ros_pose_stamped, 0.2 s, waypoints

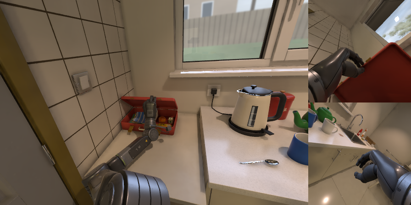R 484 -80 1023, 42 5 -90, 90 10 43, 20, tips 15 29 124, 23 64 125, 6 65 125, -10 40 66, -21 39 60. L 203 805 1061, 31 94 15, 4 14 -99, 5, tips 16 -35 125, 24 -56 126, 7 -55 125, -10 -43 56, -22 -42 51. Base. Head 76 23. Camera 56 92 1368, 19 89 -41, 97 -24 -8
right_pose: {position: {x: 0.4836, y: -0.0804, z: 1.0233}, orientation: {x: 0.652, y: 0.727, z: 0.163, w: 0.144}}
right_gripper: {position: 0.0203}
right_thumb: {thumb_x: 0.0150, thumb_y: 0.0290, thumb_z: 0.1242}
right_index: {index_x: 0.0234, index_y: 0.0641, index_z: 0.1251}
right_middle: {middle_x: 0.0064, middle_y: 0.0646, middle_z: 0.1250}
right_ring: {ring_x: -0.0098, ring_y: 0.0402, ring_z: 0.0659}
right_little: {little_x: -0.0210, little_y: 0.0395, little_z: 0.0596}
left_pose: {position: {x: 0.2030, y: 0.8050, z: 1.0608}, orientation: {x: -0.645, y: 0.105, z: -0.118, w: 0.748}}
left_gripper: {position: 0.0054}
left_thumb: {thumb_x: 0.0158, thumb_y: -0.0355, thumb_z: 0.1251}
left_index: {index_x: 0.0235, index_y: -0.0563, index_z: 0.1256}
left_middle: {middle_x: 0.0068, middle_y: -0.0554, middle_z: 0.1251}
left_ring: {ring_x: -0.0101, ring_y: -0.0431, ring_z: 0.0558}
left_little: {little_x: -0.0219, little_y: -0.0420, little_z: 0.0512}
base: {forward: 0.0000, left: 0.0000, turn_left: 0.000}
head: {pan: 1.331, tilt: 0.401}

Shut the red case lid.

right_pose: {position: {x: 0.4840, y: -0.0804, z: 1.0232}, orientation: {x: 0.652, y: 0.727, z: 0.163, w: 0.143}}
right_thumb: {thumb_x: 0.0150, thumb_y: 0.0291, thumb_z: 0.1239}
right_index: {index_x: 0.0234, index_y: 0.0641, index_z: 0.1252}
right_middle: {middle_x: 0.0064, middle_y: 0.0645, middle_z: 0.1252}
right_ring: {ring_x: -0.0099, ring_y: 0.0404, ring_z: 0.0658}
right_little: {little_x: -0.0207, little_y: 0.0395, little_z: 0.0597}
left_pose: {position: {x: 0.2027, y: 0.8026, z: 1.0583}, orientation: {x: -0.648, y: 0.106, z: -0.116, w: 0.745}}
left_gripper: {position: 0.0000}
left_thumb: {thumb_x: 0.0161, thumb_y: -0.0538, thumb_z: 0.1183}
left_index: {index_x: 0.0225, index_y: -0.0500, index_z: 0.1235}
left_middle: {middle_x: 0.0066, middle_y: -0.0527, middle_z: 0.1242}
left_ring: {ring_x: -0.0104, ring_y: -0.0426, ring_z: 0.0559}
left_little: {little_x: -0.0212, little_y: -0.0411, little_z: 0.0520}
